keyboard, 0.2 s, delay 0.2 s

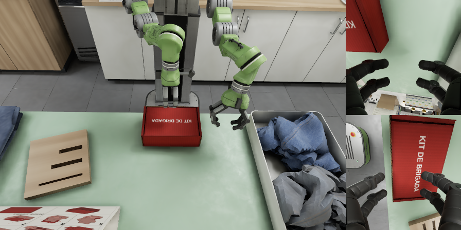R 3 640 593, -1 99 -14, 7 -14 -99, 65, tips 18 -41 142, 18 40 142, -18 40 142, -18 -41 143. L 211 649 472, -18 92 -34, 98 16 -10, 48, tips 18 32 130, 18 -32 131, -18 -32 131, -18 32 131. Base. Camera 1590, 2 78 62, 100 -3 0

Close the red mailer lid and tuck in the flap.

R> a33 r12 w9 k4 q6 j2 L> d7 r14 w30 i1 q1 l3 x1
